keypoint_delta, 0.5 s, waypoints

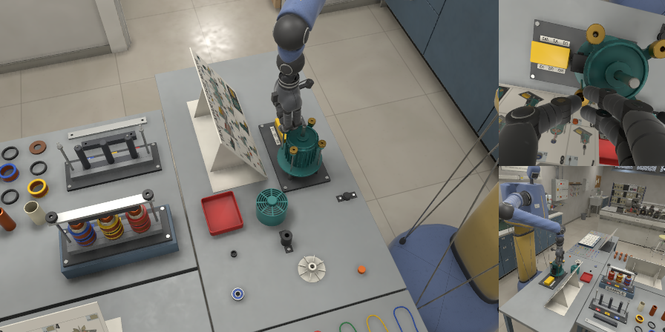R 110 1156 939, 0 100 0, 40 0 -92, 0, tips 0 -12 175, 15 11 179, -15 9 177. Base. Camera 1357, 0 83 56, 100 0 0

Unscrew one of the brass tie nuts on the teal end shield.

R500501502489499484512499513t500506498i500490496m500495498 B499500500
